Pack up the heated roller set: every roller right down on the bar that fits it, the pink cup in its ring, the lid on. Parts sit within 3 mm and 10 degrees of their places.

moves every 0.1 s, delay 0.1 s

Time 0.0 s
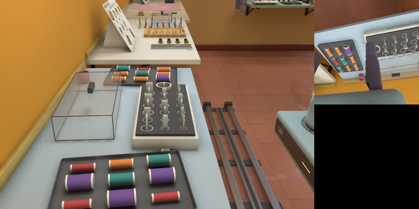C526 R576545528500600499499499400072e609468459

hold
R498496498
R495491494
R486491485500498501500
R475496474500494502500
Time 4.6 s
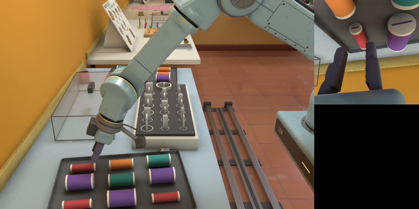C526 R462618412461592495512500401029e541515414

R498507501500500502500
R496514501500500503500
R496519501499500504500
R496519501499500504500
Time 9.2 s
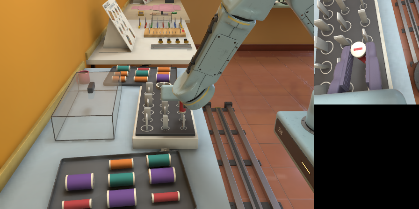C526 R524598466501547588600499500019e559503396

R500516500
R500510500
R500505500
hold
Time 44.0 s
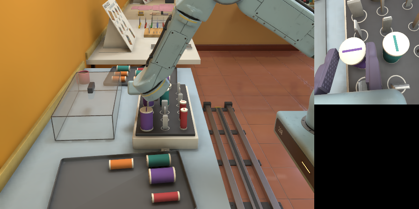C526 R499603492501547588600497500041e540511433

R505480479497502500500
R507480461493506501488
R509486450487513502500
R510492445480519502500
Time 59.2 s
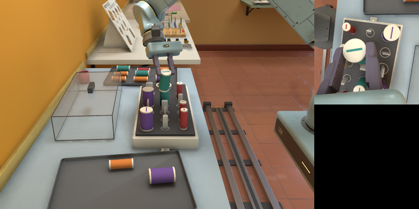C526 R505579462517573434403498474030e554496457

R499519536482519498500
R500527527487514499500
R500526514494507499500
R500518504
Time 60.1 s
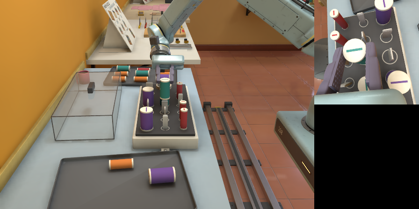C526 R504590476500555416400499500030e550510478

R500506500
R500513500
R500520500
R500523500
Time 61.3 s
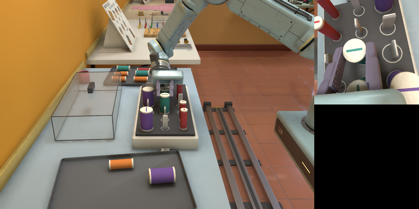C526 R504604476500555416400499500030e546518480

hold
hold
hold
hold
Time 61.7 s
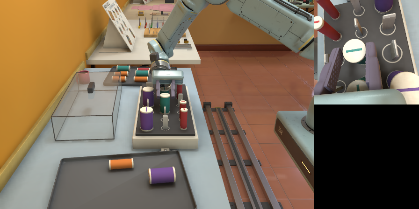C526 R504604476500555416400499500035e546518480

R499495500
R499487499
R497480489503503500500
R494478472508507500500
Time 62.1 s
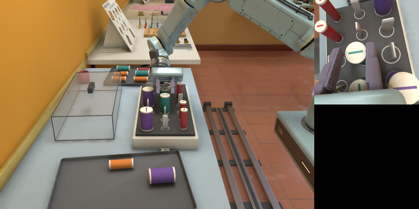C526 R504600476499555417400499501035e546516479

R492482462513512499510
R492489463518517497500
R493495467521520495500
R494499469522521493500e516472442
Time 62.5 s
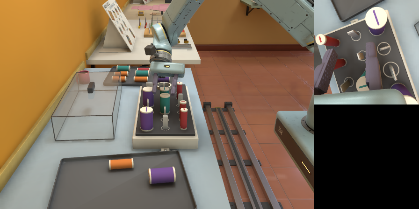C526 R501594460485572432402499521045e550501459

R495501469522522492500e519475450
R495501471520521491500e515484451
R495502473518519491500e509494446
R495504473516518489500
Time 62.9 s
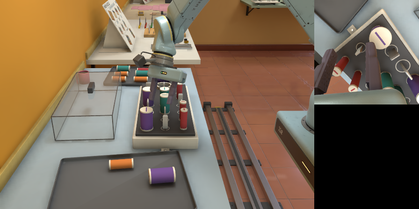C526 R499594447479591464413500550045e557491436

R496505472515519487500
R496507470516520486500
R496508468516521484500
R497510466515523481500
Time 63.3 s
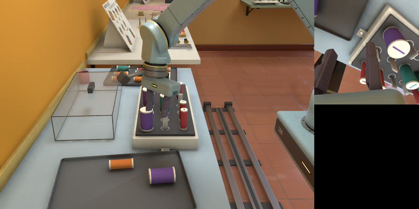C526 R498596435492599492431500573045e558496410

R497513466514524479500
R497515466512524478500
R498517467510524477500
R498522469507523478500
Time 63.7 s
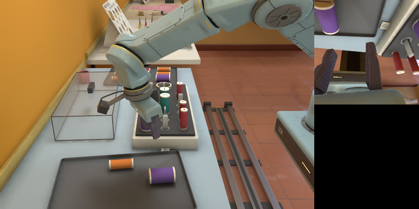C526 R496602420524596510461500592045e553515388

R498530469504520480500
R499532475502514485500
R499527485501508492500
R500518494
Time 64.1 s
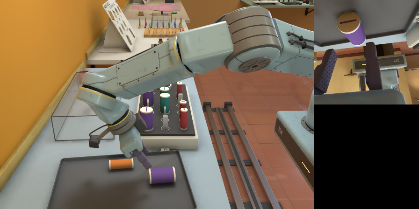C526 R495614409551586508486499599045e543536388

R500509499
hold
R500500500
hold
R501502500500500499500
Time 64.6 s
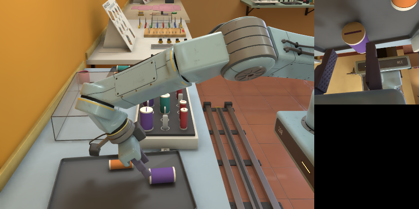C526 R495617408552585507487500599045e541540388

R503508501500500497500
R505513501500501495500
R506515502500501494500
R506514502500500495500
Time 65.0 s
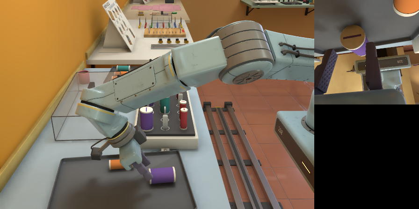C526 R497620408555583507488500599045e540543389

R504510502501500496500
R502506500
R501504499
R501501498500500500485
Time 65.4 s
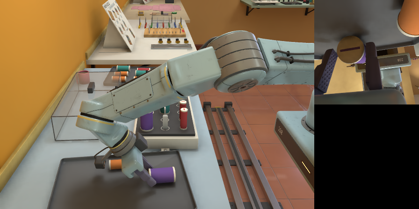C526 R498625409560580507488500599045e539547390

hold
hold
hold
hold
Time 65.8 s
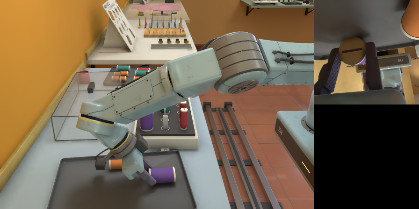C526 R499625408560580507488500599037e539547389

hold
R500496501500500500490
R500488502
R500477506
R499466515499500502500
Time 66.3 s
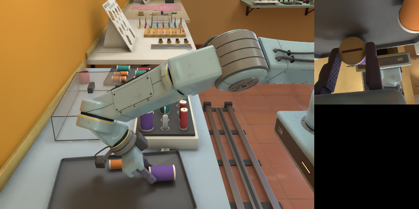C526 R499623409560580507488500599036e539545390

R499459525499501508500
R498459532499501517500
R498463535498501524500
R498468538498502528500
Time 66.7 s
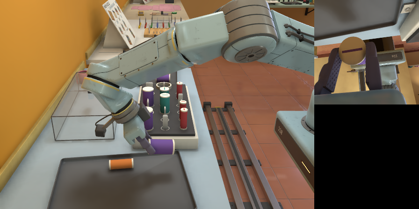C526 R498607418549587505489500599036e544530391

R498471539499502530500e526459499
R497473540499502530500
R497475542499502530500
R497477544499502531500
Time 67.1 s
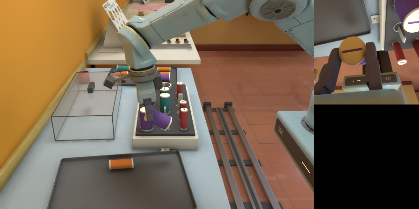C526 R497594435507600501492500600036e555511392

R497480542499501530500
R497482541499501528500
R497486539500502525500
R498489534500502522500
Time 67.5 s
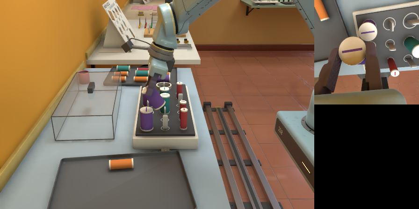C526 R496585454463593498495500600036e562494405

R498492531500502521500
R498495532500502520500
R498498533500502520500e488504525
R498508536500501519500e477514526
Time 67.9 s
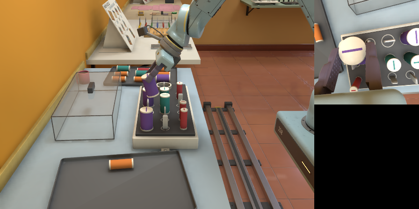C526 R495582468436577500499499600036e563489418

R498518536501501515500e469524526
R498522524501500509500e472525518
R499520510
R500512501500500501500
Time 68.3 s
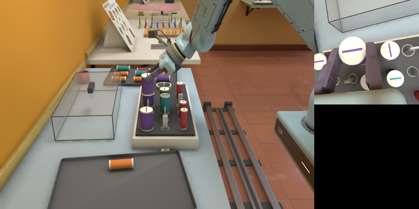C526 R494588482421561501501499600036e552497429

hold
hold
R500500500
hold
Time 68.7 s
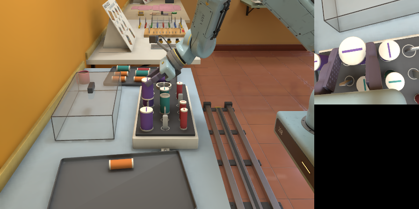C526 R494591482420560501501499600036e549500429

R500502500
R501506500
R501513500
R500519500
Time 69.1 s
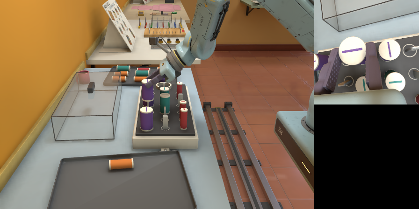C526 R494593482420560501501499600036e548501429

R499522499
R500522500
R501517500
R500511500
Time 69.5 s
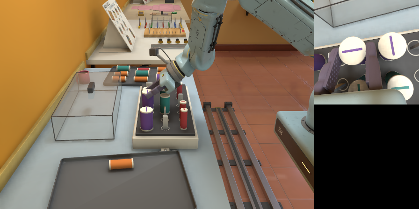C526 R494602482420560501501499600036e543508430

R500506500
hold
hold
R500500500500500500510
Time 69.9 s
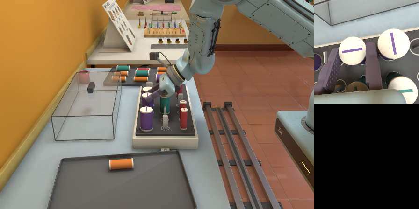C526 R494604482420560501501499600036e541511430

R500500500500500500505
hold
hold
R500499500
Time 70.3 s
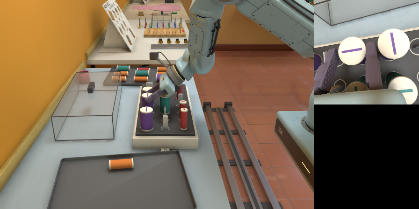C526 R494604482420560501501499600041e541511430

R500491500
R499482499500500499500
R495473489500500495500
R490469475500499491493
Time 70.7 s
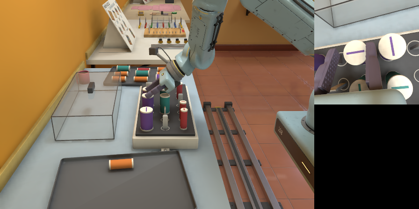C526 R493599482421562501501499600041e543507430

R487478466500498486500
R486492464500498482500
R486500465500498481500
R488502468500498483500
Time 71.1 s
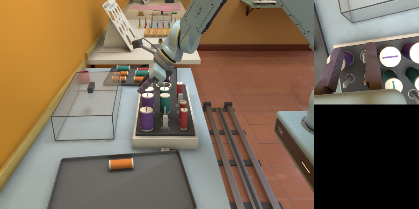C526 R488592467437578499497499600034e554496421

R488505471500498483500e496510478
R488509470500498482500e488526461
R488511467501499481500e485534458
R486514463501498479500e483537465
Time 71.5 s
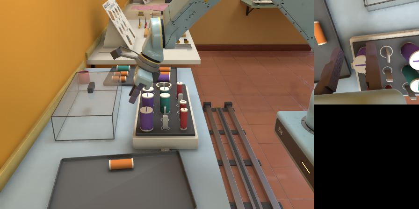C526 R483594453460591498493499600034e554500411

R484518459501498476500
R485522459501498475500
R487523462502498475500
R487525464502498477500
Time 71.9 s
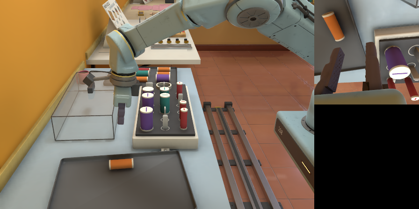C526 R476602436494600500490500600034e546517399

R486529464501498480500
R488530468501498484500
R492526480500499491500
R496518490
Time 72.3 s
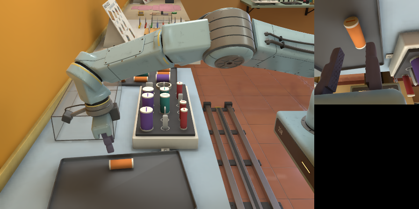C526 R471614422522598503488500599034e536538400

R499508497
R500502499
hold
hold
R501506501500500499500
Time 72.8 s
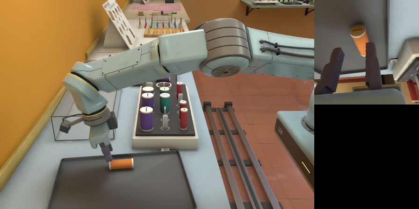C526 R471618420522597502488500599034e534543400

R501513501501500498500
R502518502501500498500
R502518502500501498500
R502514502
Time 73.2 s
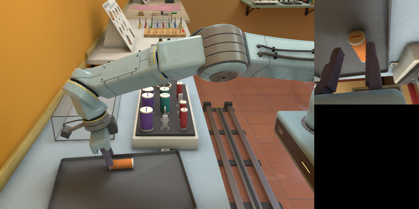C526 R471622421525597503488500599034e533546401

R501509500500500499500
R501505499
R500503499500500500484
R500501499
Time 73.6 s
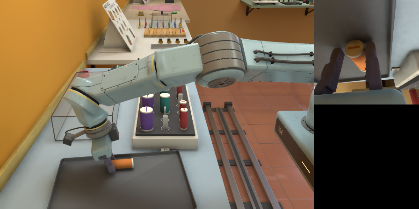C526 R472627421526596503488500599034e532549401

hold
hold
hold
hold
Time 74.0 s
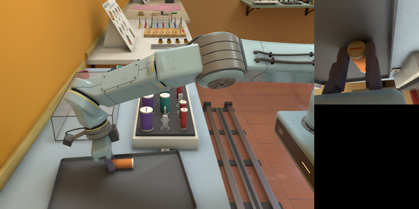C526 R472627421526596503488500599025e532550401

R500498500500500500490
R500490500
R500480501500499501500
R502465505500496504500
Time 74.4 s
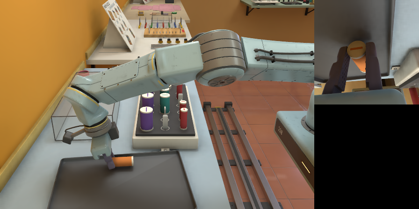C526 R472624421526597503488500599024e533548401

R503452509499491508500
R505447516497485515500
R507450522495480520500
R510455528493478522500e531435511
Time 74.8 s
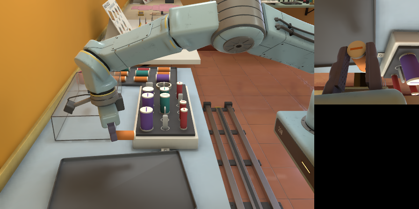C526 R473604426508600502471500596024e539530399

R511461532492477522500
R512468536490478521500
R514473537488479519500
R515479538487479517500
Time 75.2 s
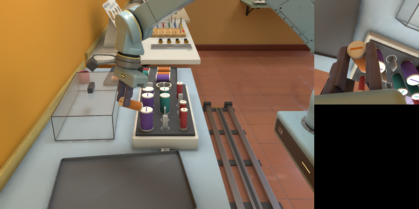C526 R478589440478596485441499581024e551503411

R515483537486480516500
R515486536485481514500
R515489535485481513500e502499553
R515492535484481511500e497507552
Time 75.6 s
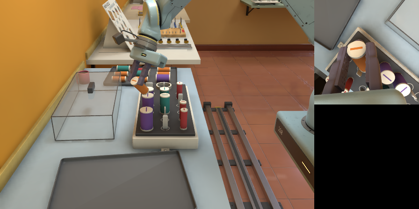C526 R485581456465583457421498561024e557491438

R515495536483481510500e496514558
R516496539482481510500e496520563
R518499540480480508500
R519501541479479507500
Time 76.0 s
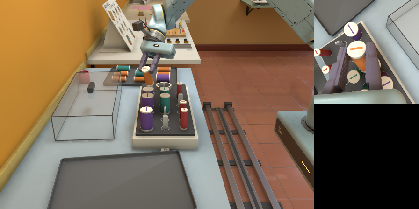C526 R491579472470563428407498536024e555496463

R520504543479480505500
R520507543479481503500
R520513544482484502500
R520520544487488501500
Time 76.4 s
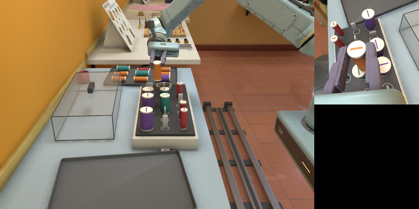C526 R499581491492535407400499508024e556515492

R515522532492493500500
R507521516
R502514504
R501506501
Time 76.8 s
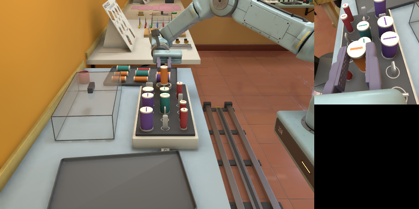C526 R504589503500525403400499500024e559533509

hold
hold
R500503499500500501500
R500507499500500502500
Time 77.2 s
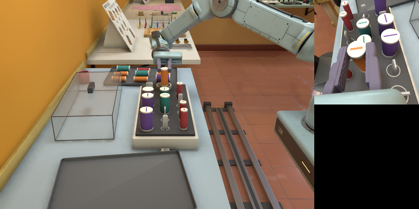C526 R505590503500526403400499500024e559534509

R500513499
R500519500
R499523500
R499522500
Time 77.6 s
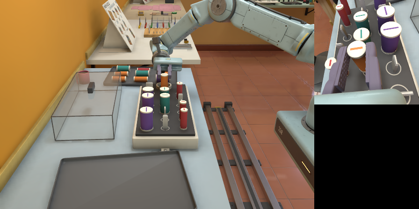C526 R505597503499525403400497500024e558538510

R500516500
R501510500
R500505500
hold
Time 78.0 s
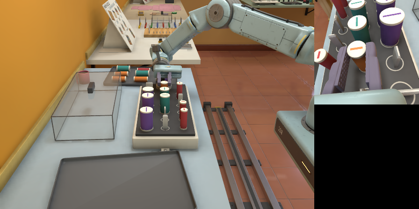C526 R505603503499526403400497500024e556543510

R500500500
hold
R500500500500501501510
R500500500500501500505
R500500500500500500500
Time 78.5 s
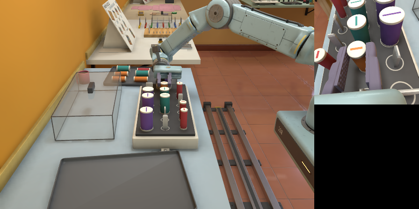C526 R504603503499526403400497501028e556543510

R500500500
R500498500
R500490500
R499482500
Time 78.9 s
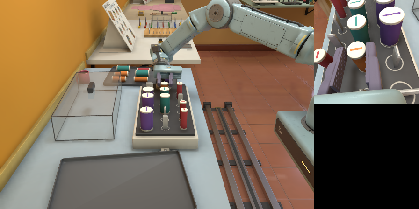C526 R504603503499526403400497501029e556543510

R499474500
R500472500
R500478500
R500488500
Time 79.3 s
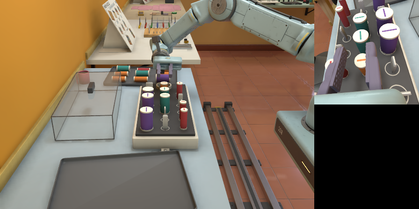C526 R504593503499526403400497501029e558536509

R500495500
R500498500
hold
hold
